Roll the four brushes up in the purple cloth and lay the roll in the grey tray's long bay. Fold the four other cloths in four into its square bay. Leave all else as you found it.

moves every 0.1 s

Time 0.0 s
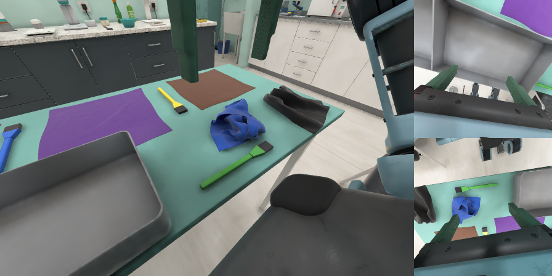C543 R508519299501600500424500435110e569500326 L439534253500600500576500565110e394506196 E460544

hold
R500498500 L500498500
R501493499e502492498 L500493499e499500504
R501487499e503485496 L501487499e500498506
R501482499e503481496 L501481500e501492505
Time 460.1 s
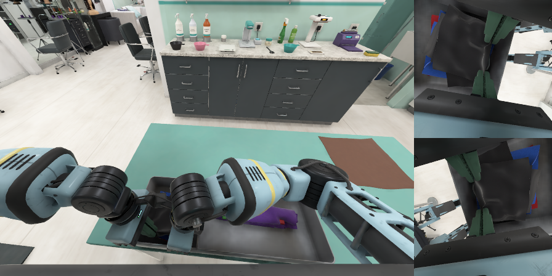C546 R483623272480598492509510599003e567585293 L462623275522597489490491401002e376548273 E500546

R501469510504500500500 L501470510503499500500
R501464514505500500500 L502464514504500500500e498477498
R502462518505500499500 L502462518505500500500e499475498
R503462521505500499500 L503463521505500500500
R504464523504500500500 L504465524504500499500
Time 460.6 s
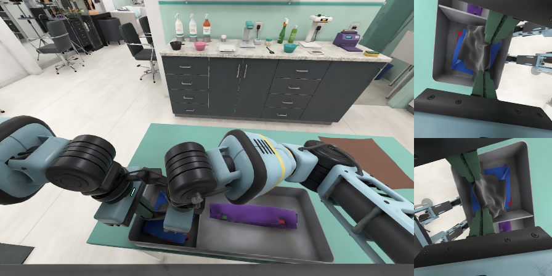C546 R483604280480598500509501600003e565573298 L463604283523597496491498400002e376538272 E500546

R505465526504500500500e506465509 L505466526504500499500
R506469529504500499500e509464508 L506468528504500500500
R507470531504500499500 L508470531504500500500
R510474532503500500500 L511474533503500500500
R513476534503500500500 L513477534503500500500
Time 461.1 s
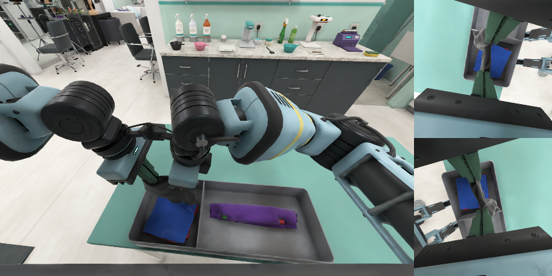C546 R487587296481598507509495599003e570558302 L467588299523597503491505401002e380530276 E500546

R516480535503500500500 L516480535503500500500e519488515
R518482536503500500500 L518483535502500499500e521489515
R520486536503500500500 L521486535502500499500e523492516
R523489536503500499500 L523489535503500500500e527494518
R526492534 L525491534503500500500e529496518
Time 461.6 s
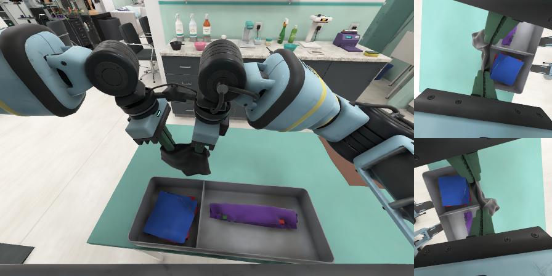C546 R497579315481598511509490599003e578552301 L477579318524597507491509401002e392525284 E500546

R527491533502500500500 L528492533e531495517
R528493531 L529494531e533497517
R530493531502500500500 L530493530502500500500
R532495529 L532494528
R532494527 L533494527
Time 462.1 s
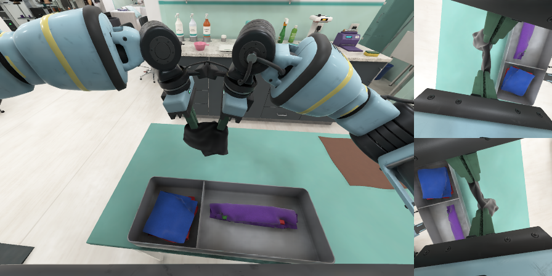C546 R513575332481597514509488599003e589550299 L492575334524597509490511401002e411524293 E500546

R530495523 L531495523
R527496519 L527496519
R521497514 L520497514
R514498509 L514498509
R507499505 L507499505
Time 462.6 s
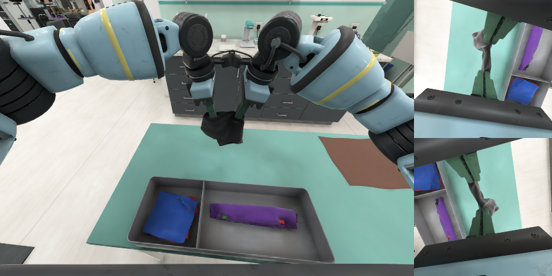C546 R525573341481597514509488599003e595549296 L505573344523597509490511401002e427525297 E500546

hold
hold
hold
R499500499500500500510 L500500500500499499500
R499500500500500500517 Le498498499
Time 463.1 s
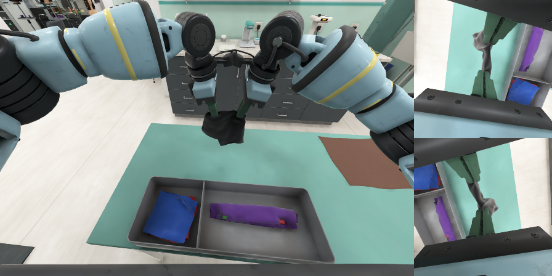C546 R526573342481597514509488599007e595549296 L506573344524597509491512401002e427525298 E500546

L500500500501500499500
R500500500500500500508
R502497499 L500498500
R506491498 L500494500
R516488497 L500487500
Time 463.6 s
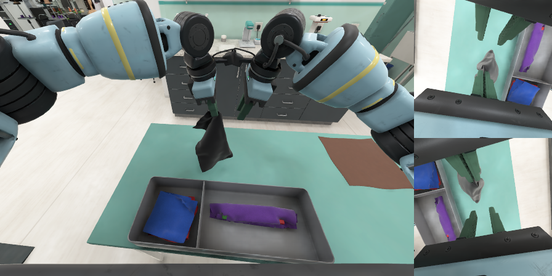C546 R527571342481597514509488599028e596548296 L506572344525596510491513401002e427524297 E500546

R526489496 L501482500500500501500
R533494495500500499500 L501481500501499504500
R535501493500501499500 L501483500501499507500
R535506492500501499500 L500487500501499509500
R534508492 L500490500501499510500e519485495
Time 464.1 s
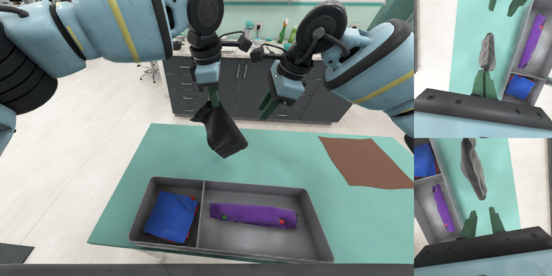C546 R543569339482597514510487599028e609549290 L506563345516598511491513401002e433519296 E500546

R531510492501500499500 L500493500501499509500
R526510492501501499500 L500495500501499508500
R519508495 L500498500501499507500
R512507497500500499500 L500499500501499505500
R506503498
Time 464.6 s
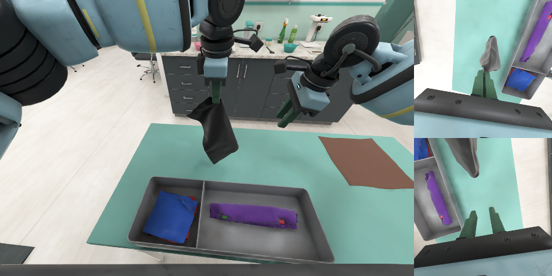C546 R556574335484597516511486598028e618551282 L506561344502599513491513401002e440514295 E500546

hold
R500500500
hold
hold
hold
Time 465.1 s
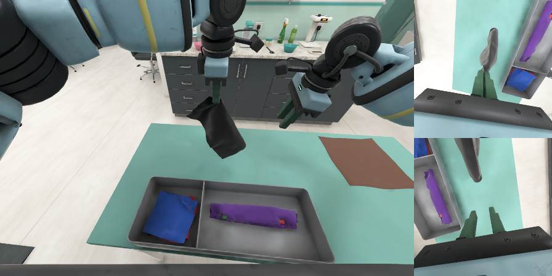C546 R556574335484597516510486598028e619551282 L506561344502599513491513401002e441514295 E500546

hold
hold
hold
hold
hold
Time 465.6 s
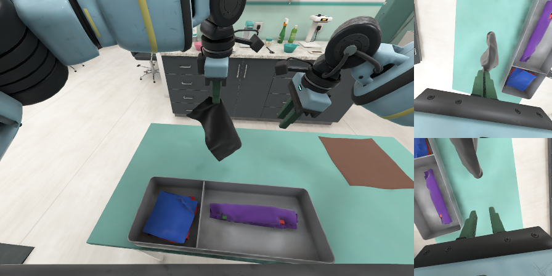C546 R556574335484597516510486598028e619551282 L506561344502599513491513401002e441514295 E500546

hold
hold
hold
hold
hold
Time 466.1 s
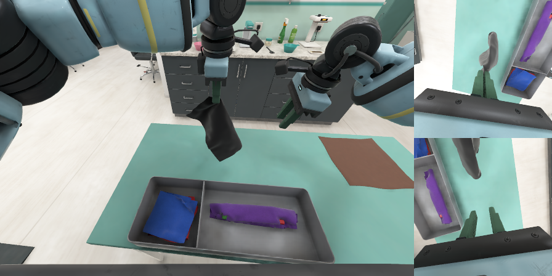C546 R556574335484597516510486598028e619551282 L506561344502599513491513401002e441514295 E500546

hold
hold
hold
hold
hold
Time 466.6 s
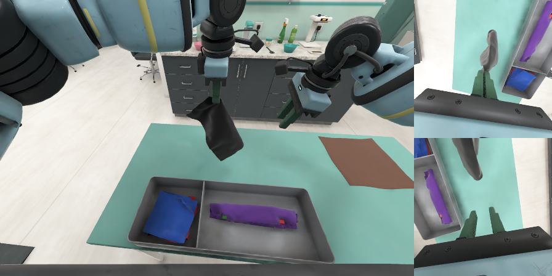C546 R556574335484597516510486598028e619551282 L506561344502599513491513401002e441514295 E500546

hold
hold
hold
hold
hold
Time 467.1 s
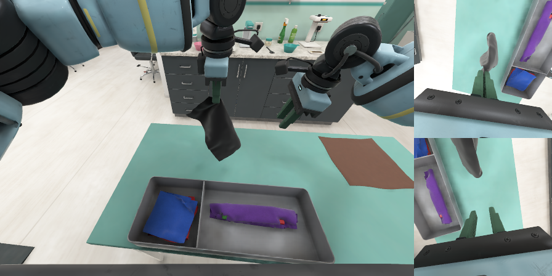C546 R556574335484597516510486598028e619551282 L506561344502599513491513401002e441514295 E500546

hold
hold
hold
hold
hold
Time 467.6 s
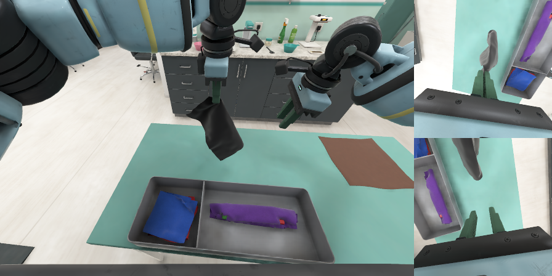C546 R556574335484597516510486598028e619551282 L506561344502599513491513401002e441514295 E500546

hold
hold
hold
hold
hold
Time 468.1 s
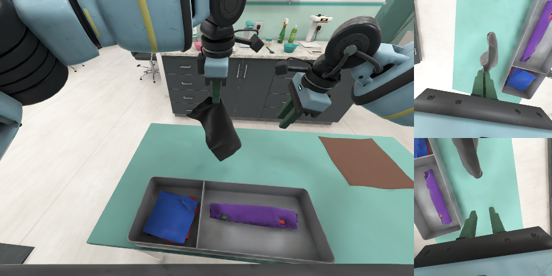C546 R556574335484597516510486598028e619551282 L506561344502599513491513401002e441514295 E500546

hold
hold
hold
hold
hold
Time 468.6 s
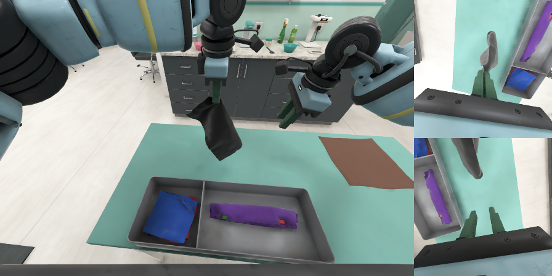C546 R556574335484597516510486598028e619551282 L506561344502599513491513401002e441514295 E500546

hold
hold
hold
hold
hold
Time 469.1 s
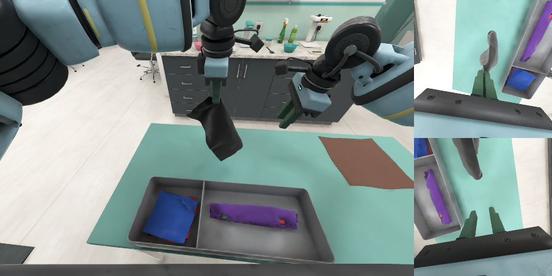C546 R556574335484597516510486598028e619551282 L506561344502599513491513401002e441514295 E500546

hold
hold
hold
hold
hold
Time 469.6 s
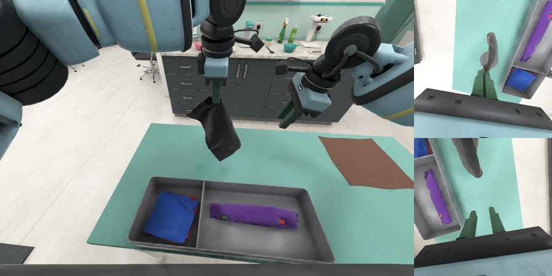C546 R556574335484597516510486598028e619551282 L506561344502599513491513401002e441514295 E500546

hold
hold
hold
hold
hold
hold
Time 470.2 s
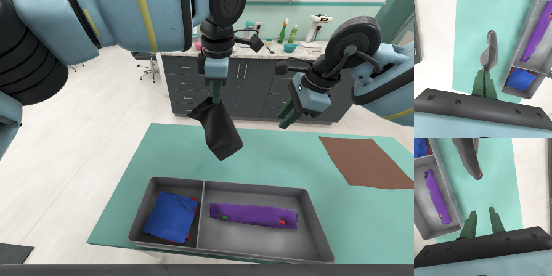C546 R556574335484597516510486598028e619551282 L506561344502599513491513401002e441514295 E500546

L498506500
R500500501 L495512501499500501500
R500502502499500500500 L491519501
R499503502 L489523501499500500500
R499503501499501500500 L488525502499501500500
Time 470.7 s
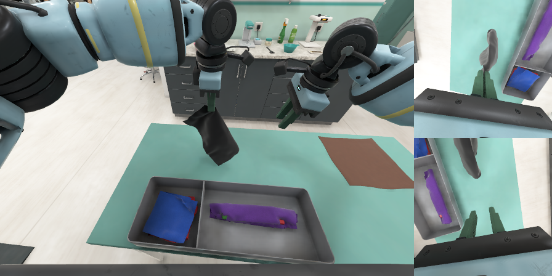C546 R556575335484598515510487599028e618552282 L502570345501599511491511401002e437518296 E500546

R499504501499501500500 L487523502499501500500
R498505502499500500500 L486522501499500500500e487507502
R497506502 L484522502
R495508502499500500500 L482521502499500500500
R494511502498500500500 L481520502
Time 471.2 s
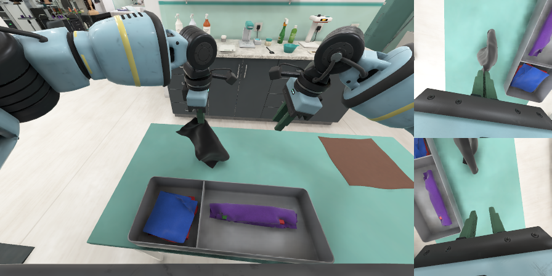C546 R554579337484598513511489599028e617553283 L493582346501600510490510401002e429523298 E500546

R493511502 L480518503
R492511502499500500500 L481518502499500500500
R491512502498500500500 L481518502
R491512502 L480519502
R491513502 L480519503e485505498
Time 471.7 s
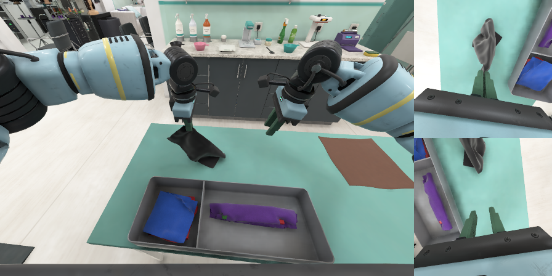C546 R550585338484598510511492599028e614556285 L483592347501600509490509401002e420529297 E500546

R491513502499500500500 L481518502499500501500
R491513502 L481518502
R490514502499499500500 L481520502499500500500
R489514502499500500500 L480519503499499500500
R489513503498500499500 L481519502498500500500
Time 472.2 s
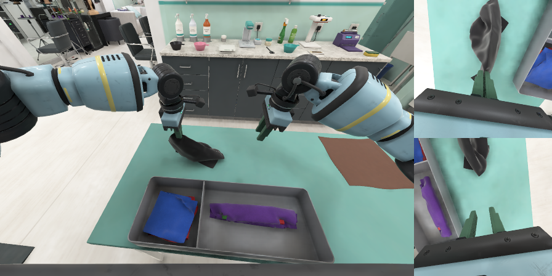C546 R545592339484598508511494599028e610559287 L472602348500600506491506401002e413533296 E500546

R489513503 L481519502
R489513502 L481520503499500500500
R489513502499500500500 L481520502498500500500
R489512502498500500500 L482519502498500500500
R488512502 L482520502498500500500e494508499
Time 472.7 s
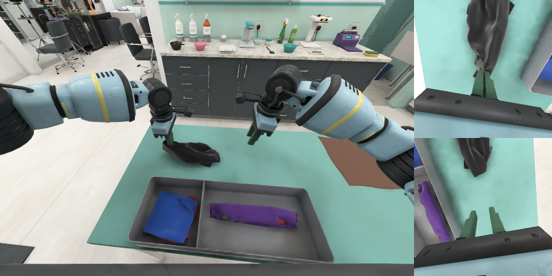C546 R539599340485599505510497599028e605562290 L462613349500600503490503401002e408540295 E500546

R489512502499500499500 L482520502498499500500
R488512502499500499500 L482519502498499501500
R487511502499500499500 L481519503498500501500
R487512503498500499500 L481519503
R487512503 L481519502
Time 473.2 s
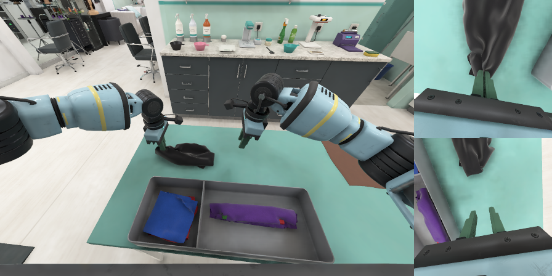C546 R532606341487599502510499599028e599564293 L452623350500600500490500400002e404545294 E500546

R487511502 L482516502
R489509502499500499500 L484513502
R491506502 L488509502
R494504501 L491507501
R497502500 L495504500
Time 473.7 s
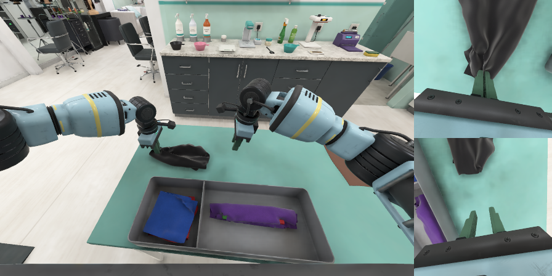C546 R527609342488599501510500599028e593566295 L445629350499600500490500400002e401549292 E500546

hold
R500500500
hold
L501499500
L505493500
L509485499501500499500e501489501
L513476499
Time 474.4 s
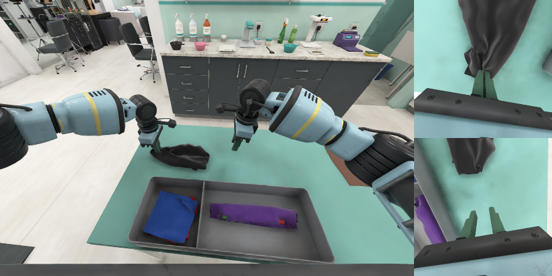C546 R527609342488599501510500599028e593566295 L447626350500600500490500400002e401547292 E500546

L516471498501500500500
L518468498502500500500
L518468498
L518469498e507482501
L518469497501499499500
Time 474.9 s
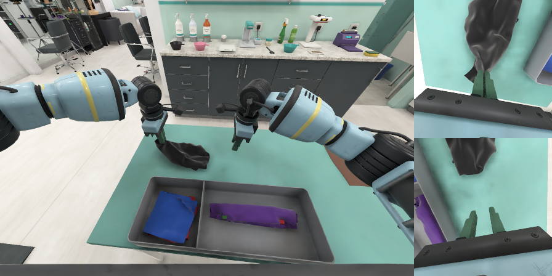C546 R527609342488599501510500599028e593566295 L456609349500600503490503400002e403538293 E500546

L519469497502497499500
L519469496501495500500
L519470496501493500500
L519470497501491499500
L518470497501488499500e511482500
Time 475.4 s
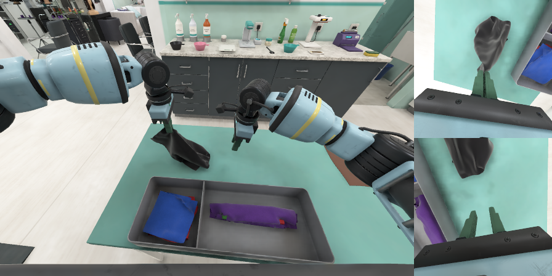C546 R527609342488599501510500599028e593566295 L466593348501600506501506400002e408530294 E500546

L517470496500487499500e513480500
L515471496501486499500
L511475496501486499500
L508477496501486499500
L506479497500486499500
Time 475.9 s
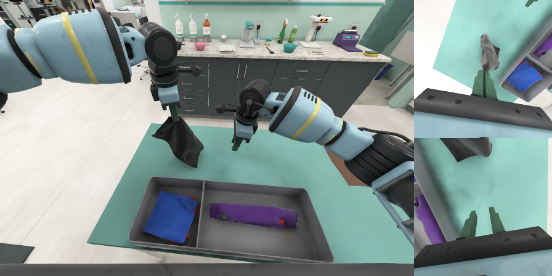C546 R527610342488599501510500599028e593566295 L473578346501600508527507404002e412522293 E500546

L505481497500486499500
L505482498501485499500
L505484498501485499500
L504486498501486498500e502489496
L503488498501486498500
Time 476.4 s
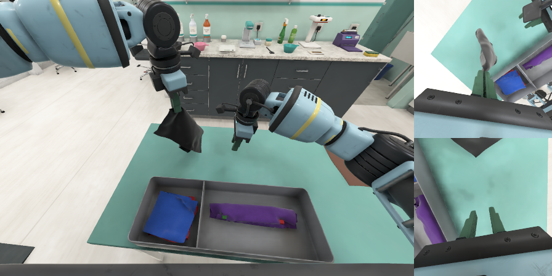C546 R527609342488599501510500599028e593566295 L476569345502599510552508415002e414516292 E500546

L502489497500486499500
L502490497500486499500
L501493498500486499500
L500496498500486498500
L500497498500485498500
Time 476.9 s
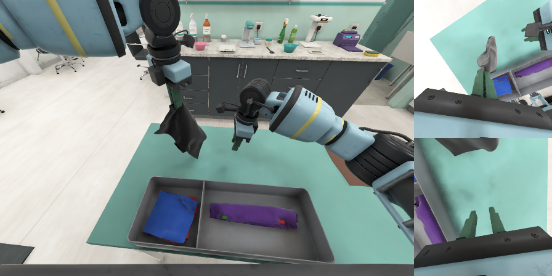C546 R527609342488599501510500599028e593566295 L477564343501599511572506431002e415513290 E500546

L500497498500485499500
L500497498500486499500e501493497
L500497498500486498500
L500497498500486498500
L499498498500486499500
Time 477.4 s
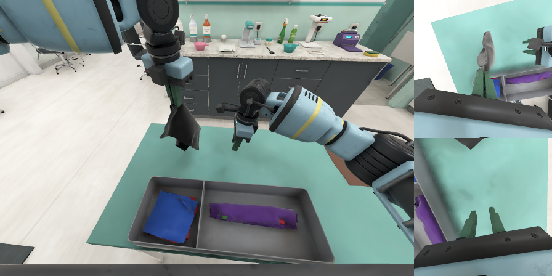C546 R527609342488599501510500599028e593566295 L477563342501599511588504453002e415510289 E500546

L499498498500485499500
L500499498499485499500
L500499498499486498500
L500499499500488498500
L499499499500489499500
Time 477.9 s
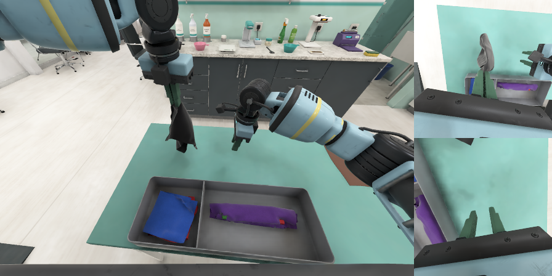C546 R527609342488599501510500599028e593566295 L477562341501599511597501478002e414509289 E500546

L499500499500491499500
L500500499500494499500e501495498
hold
hold
hold
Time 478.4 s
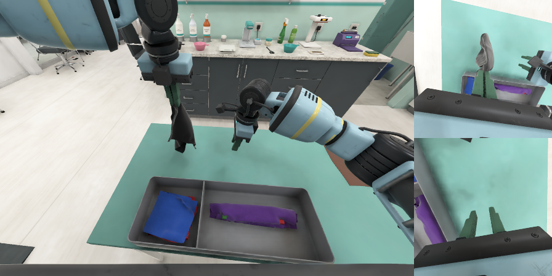C546 R527609342488599501510500599028e593566295 L477562341501599511599500487002e414508288 E500546

hold
hold
hold
hold
hold
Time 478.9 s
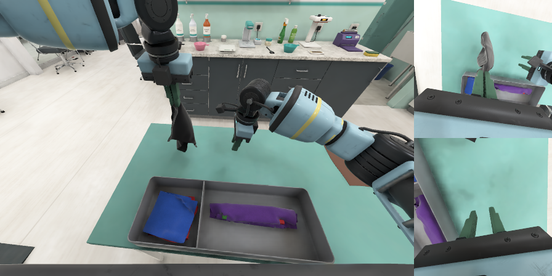C546 R527609342488599501510500599028e593566295 L477562341501599511599500487002e415508288 E500546

hold
hold
hold
hold
hold
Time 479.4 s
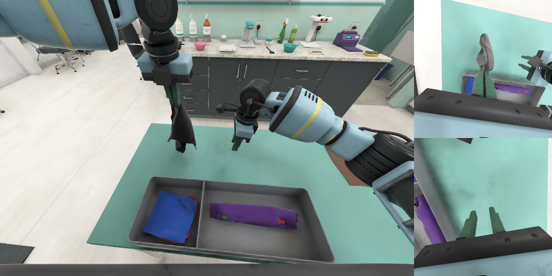C546 R527609342488599501510500599028e593566295 L477562341501599511599500487002e415508288 E500546

hold
hold
hold
hold
hold
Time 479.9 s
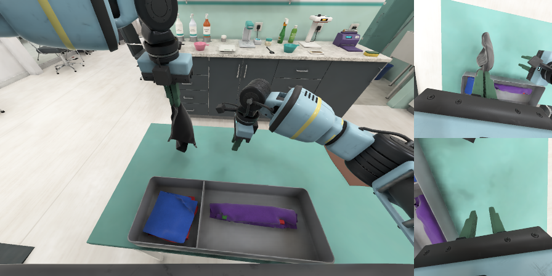C546 R527609342488599501510500599028e593566295 L477562341501599511599500487002e415508288 E500546

hold
hold
hold
hold
hold
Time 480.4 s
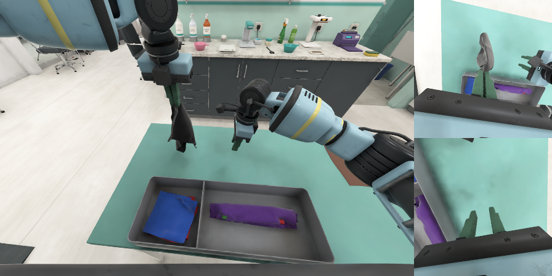C546 R527609342488599501510500599028e593566295 L477562341501599511599500487002e415508288 E500546

hold
hold
hold
hold
hold
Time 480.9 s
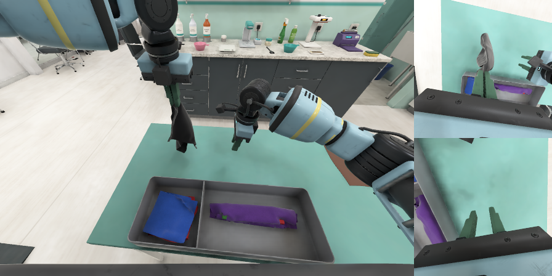C546 R527609342488599501510500599028e593566295 L477562341501599511599500487002e415508288 E500546

hold
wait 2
L501505500
R500500500500499500500 L503511499499499500500
L503518499
L502522500
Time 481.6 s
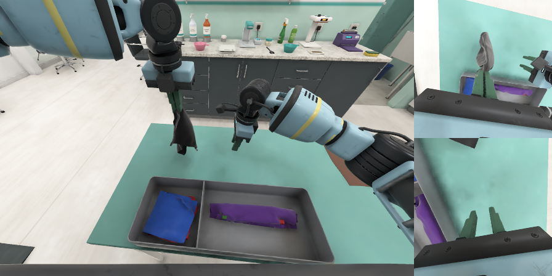C546 R527609342488599501509500600028e593566295 L478568341501599510599500488002e415510289 E500546

L500524500
R499500499 L498524500
R498500500 L493522501
R497500500 L488520501
R495500501 L485519502499501500500e490506499
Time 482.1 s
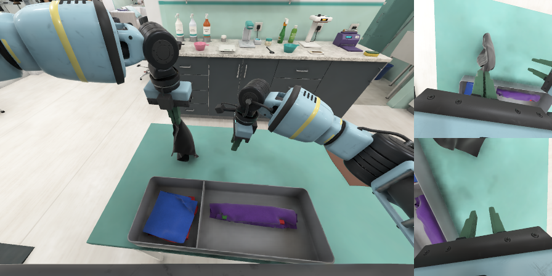C546 R526609342488599501509500600028e593566295 L474580341501599510599500487002e412516291 E500546

R494501501 L484518502
R493502502 L483517502499501500500
R492503502 L482517502498501500500
R491503502 L482516502498502501500
R490504502 L483516502499502501500
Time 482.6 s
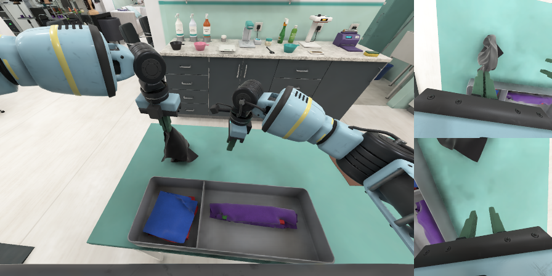C546 R522611343488599501509500600028e589566296 L465589342500600507599501484002e406520290 E500546

R490504502 L483517502499502500500
R489504502 L483517502498502500500
R488504502 L483517502498502500500
R487505502500500499500 L484517502499503501500
R488505502 L485515502499503501500
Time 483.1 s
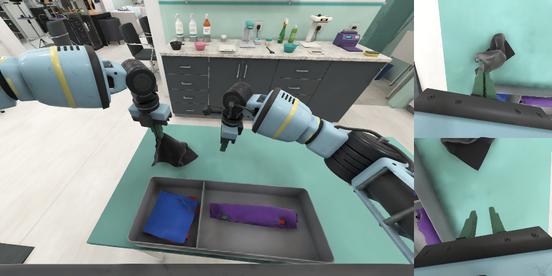C546 R515613344489599501509500600028e583567298 L456598343500600504598501480002e400526289 E500546

R489504502 L487513501499503500500e494504498
R492503501 L490510501
R494502501500500499500 L493506501500501500500
L497504501
R499500500
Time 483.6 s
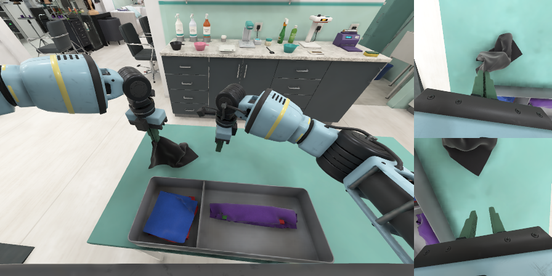C546 R512614345490599501509500600028e579567299 L452602344500600504597501477002e398528289 E500546

L500500500
R500500500
hold
hold
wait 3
R496500500499503500500 L499501500499502500500
